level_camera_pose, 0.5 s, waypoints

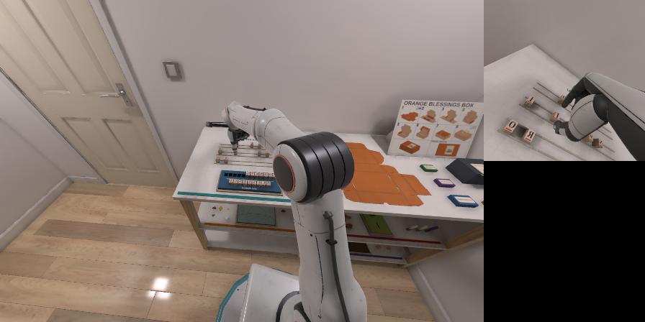R -34 562 694, 0 100 0, 8 0 100, 23, tips 21 35 176, 22 98 179, 9 62 105, -14 57 94, -30 55 84. Base. Camera 633, 0 70 71, 100 0 0
R492640423500600500508500600023t500500500i500500500m500500500r500500500l500500500 B500500500

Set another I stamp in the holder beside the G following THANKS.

R491648423500600500509500600011t500507500i500489500
